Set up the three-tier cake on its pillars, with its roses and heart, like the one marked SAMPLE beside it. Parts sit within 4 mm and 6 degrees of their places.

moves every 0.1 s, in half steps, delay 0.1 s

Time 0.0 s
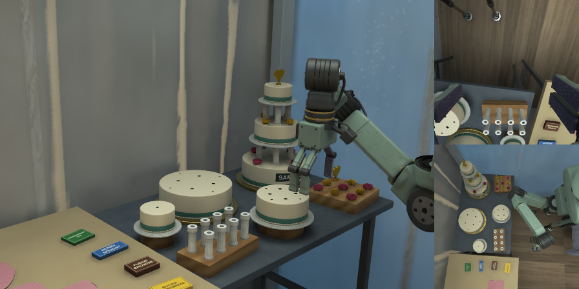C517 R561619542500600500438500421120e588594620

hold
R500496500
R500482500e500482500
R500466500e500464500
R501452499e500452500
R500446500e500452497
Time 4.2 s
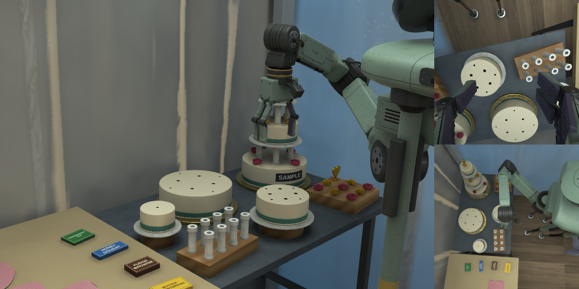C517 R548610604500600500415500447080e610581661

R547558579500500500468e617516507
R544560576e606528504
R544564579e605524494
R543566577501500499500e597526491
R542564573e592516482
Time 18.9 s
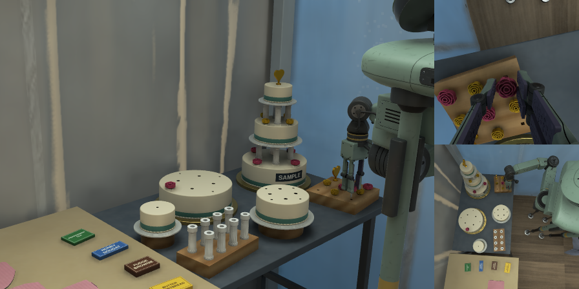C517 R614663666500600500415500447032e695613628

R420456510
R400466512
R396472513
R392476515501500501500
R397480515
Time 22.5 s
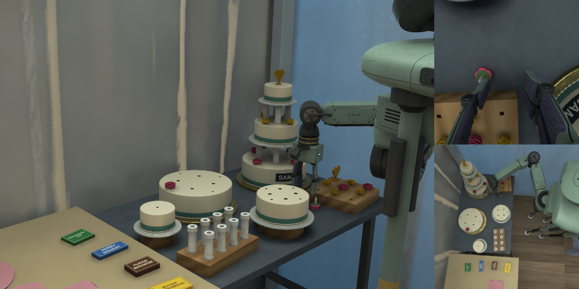C517 R580674675500600500427500568050e668607654

R516500485
R516496485
R516496485
R516498485
R518502484
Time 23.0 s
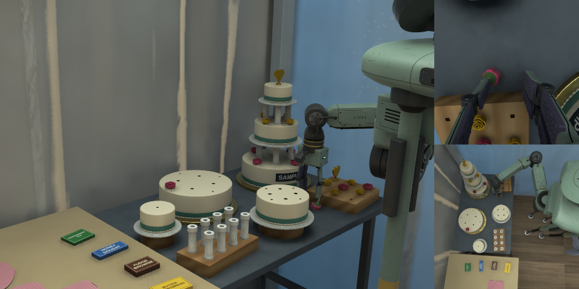C517 R584674671500600500427500568050e672606650

R516504482
R515506484
R515508487
R515510487
R513512488
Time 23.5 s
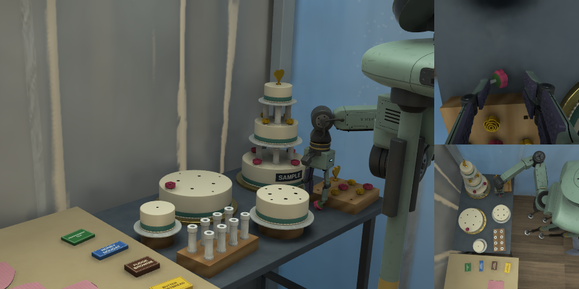C517 R588675667500600500427500568050e677606647

hold
hold
hold
hold
hold
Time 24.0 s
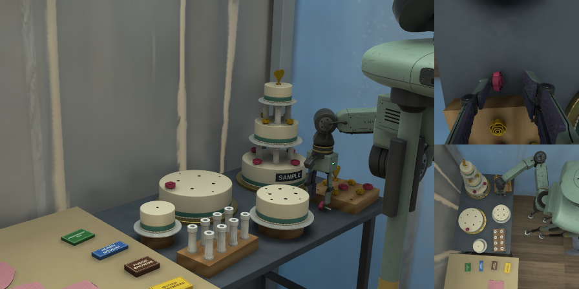C517 R589676666500600500427500568050e678607646

R509506492
R515512487
R513518488
R506518495
R504516496
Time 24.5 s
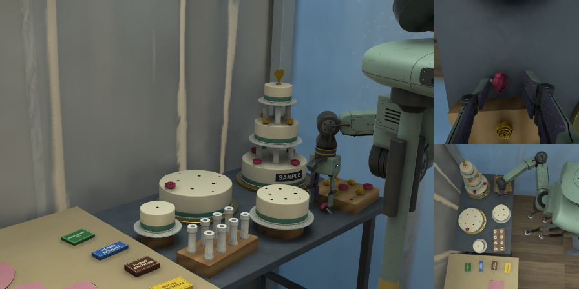C517 R592679664500600500427500568050e680608645

R503512497
R501508499
hold
hold
hold
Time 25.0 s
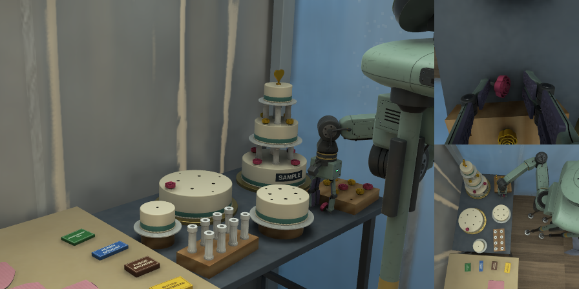C517 R592681663500600500427500568050e680609644

R500480500
R500458500e500486497
R500444500
R500446500499504499500
R500458500499512496500
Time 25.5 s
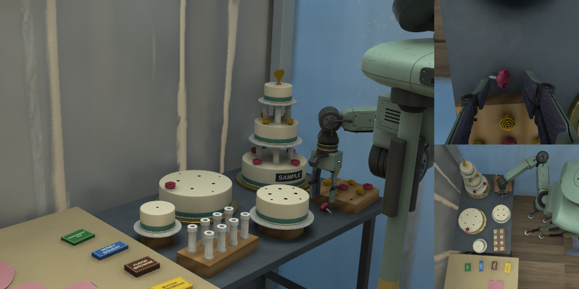C517 R592671663500600500428500569050e680605644

R499474499499522493500
R497486500502534490500
R497490500504544486500
R497492497504550483500
R497492497505552482500
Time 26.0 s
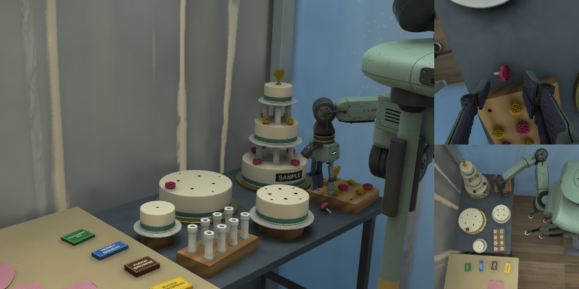C517 R592666663510599500454505589050e674597647

R497496497504552480500
R497498497502554482500
R499502499501554486500
R501506499499556487500
R501508499498554486500
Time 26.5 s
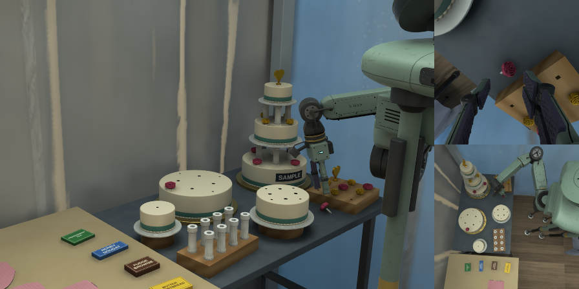C517 R592666662524597493502507600050e665591652

R500510500499554484500
R500512500499552484500
R503512500499554484500
R503512500501550486500
R503510500502540487500
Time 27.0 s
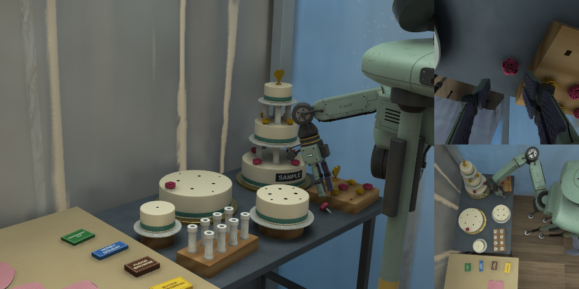C517 R592669662531593479548504587050e658589655

R500508500502530490500
R500506500500518494500
R500502500500508497500
hold
R500500500
